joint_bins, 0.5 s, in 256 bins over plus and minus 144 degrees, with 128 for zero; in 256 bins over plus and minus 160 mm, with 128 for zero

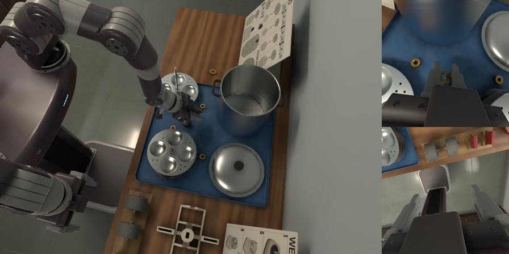R joints 2 2 11 128 0 38 -2, 333 -196 340, 0 0 -100, 0 -100 0, 94. L joints 0 53 37 89 16 -42 0, 531 227 77, 65 18 -74, 26 -97 0, 20. Torso joints 827. Base. Camera 606 -194 971, -10 37 -92, 97 24 0

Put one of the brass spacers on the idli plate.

128 128 128 128 128 128 128 255 133 110 130 144 130 128 128 0 128 128 128 128
